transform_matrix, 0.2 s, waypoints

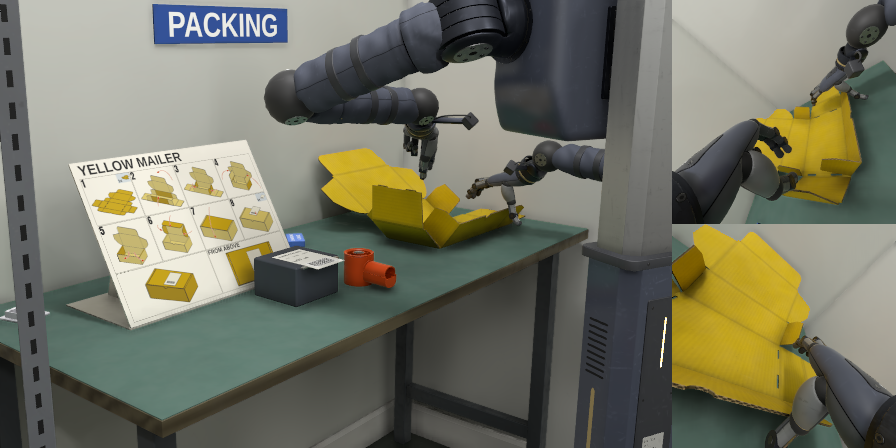R 586 -245 46, 25 5 -97, 95 17 25, 96, tips 15 -36 106, 21 130 107, 4 130 109, -13 131 104, -31 125 83. L 496 17 192, 32 -12 -94, -73 60 -32, 29, tips 15 -25 124, 24 -69 125, 6 -69 125, -10 -40 66, -21 -39 59. Base. Camera -991 974 486, 87 -43 -23, -44 -90 0
right matrix: -0.180 0.953 0.245 0.586 0.984 0.174 0.048 -0.245 0.003 0.250 -0.968 0.046; gripper: 0.096; thumb: 0.015 -0.036 0.106; index: 0.021 0.130 0.107; middle: 0.004 0.130 0.109; ring: -0.013 0.131 0.104; little: -0.031 0.125 0.083
left matrix: -0.605 -0.730 0.318 0.496 -0.789 0.603 -0.115 0.017 -0.108 -0.321 -0.941 0.192; gripper: 0.029; thumb: 0.015 -0.025 0.124; index: 0.024 -0.069 0.125; middle: 0.006 -0.069 0.125; ring: -0.010 -0.040 0.066; little: -0.021 -0.039 0.059
base: 0.000 0.000 0.000

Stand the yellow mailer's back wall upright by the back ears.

left matrix: -0.587 -0.790 0.176 0.511 -0.808 0.587 -0.058 0.016 -0.058 -0.176 -0.983 0.195; gripper: 0.031; thumb: 0.015 -0.024 0.124; middle: 0.006 -0.070 0.125
